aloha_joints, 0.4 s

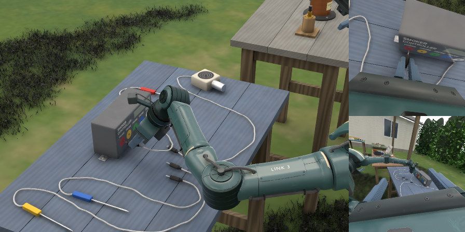R joints 59 36 -9 111 -64 73 -42, 405 -115 350, 9 99 -7, 91 -6 42, 110. L joints 77 57 -69 85 -125 75 50, 621 408 55, 54 22 -81, 37 -93 0, 10. Torso joints 258. Base. Camera -410 1193 991, 62 -56 -55, -68 -74 -1
[1.338, 0.986, -1.199, 1.484, -2.187, 1.316, 0.866, 0.09, 1.023, 0.628, -0.154, 1.934, -1.125, 1.277, -0.726, 1.00, 0.258, 0.000, 0.000, 0.000]

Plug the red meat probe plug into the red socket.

[1.345, 0.960, -1.198, 1.428, -2.186, 1.302, 0.837, 0.00, 1.022, 0.627, -0.155, 1.932, -1.125, 1.277, -0.727, 1.00, 0.258, 0.000, 0.000, 0.000]
